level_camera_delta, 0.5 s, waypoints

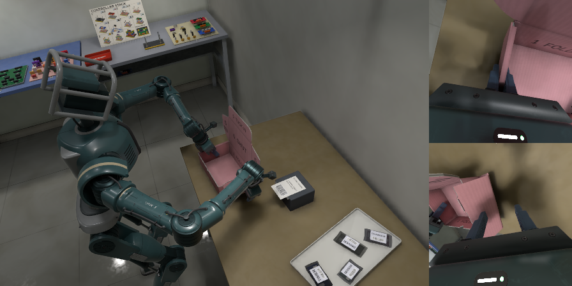R -3 1016 821, -15 92 36, 37 38 -84, 60. L -128 1077 1116, 38 91 18, 40 1 -91, 9. Base. Camera 1113, -8 67 74, 99 12 0

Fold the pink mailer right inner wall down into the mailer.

R476465556465501481532 L500503499501500499491 B500500500
